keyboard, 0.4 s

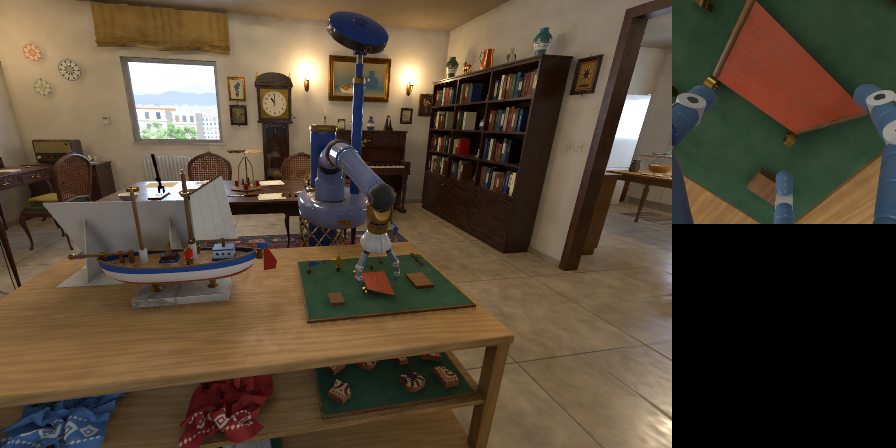R 120 432 871, -2 98 19, 26 19 -95, 118, tips 0 -71 147, 63 37 148, -49 28 147. Base. Camera 507, 1 31 95, 100 -2 0

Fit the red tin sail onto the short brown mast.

> z6 index 7 4 -2
